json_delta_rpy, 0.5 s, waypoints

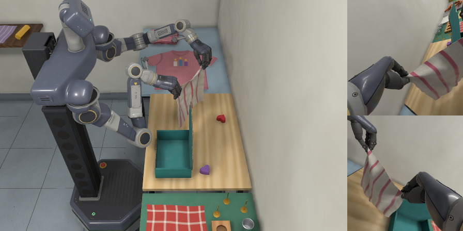R 434 20 266, 34 11 -93, 94 -8 34, 0, tips 12 43 125, 21 50 126, 2 52 126, -13 47 122, -28 49 109. L 583 226 268, 20 -24 -95, -67 67 -31, 0, tips 16 -42 124, 21 -51 126, 8 -49 127, -12 -47 121, -28 -49 109. Base. Camera 427 -1057 1178, 0 71 -70, 100 -1 -1

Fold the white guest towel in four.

{"right": {"thumb": {"thumb_x": 7.1, "thumb_y": 33.4, "thumb_z": -16.2}, "index": {"index_x": -1.7, "index_y": -18.2, "index_z": -7.8}, "middle": {"middle_x": 2.8, "middle_y": -11.3, "middle_z": -5.6}, "ring": {"ring_x": 0.0, "ring_y": 0.7, "ring_z": -0.1}, "little": {"little_x": 0.1, "little_y": 0.0, "little_z": 0.0}}, "left": {"position": {"x": -0.1, "y": 0.0, "z": 0.1}, "rotation": {"roll": 0.2, "pitch": -0.8, "yaw": -0.3}, "thumb": {"thumb_x": 3.8, "thumb_y": -30.4, "thumb_z": -15.5}, "index": {"index_x": -1.5, "index_y": 19.9, "index_z": -9.0}, "middle": {"middle_x": -3.4, "middle_y": 11.1, "middle_z": -5.9}, "ring": {"ring_x": 0.0, "ring_y": 0.1, "ring_z": 0.0}, "little": {"little_x": 0.1, "little_y": 0.0, "little_z": 0.0}}, "base": {"forward": 0.4, "left": 0.0, "turn_left": 0.0}}
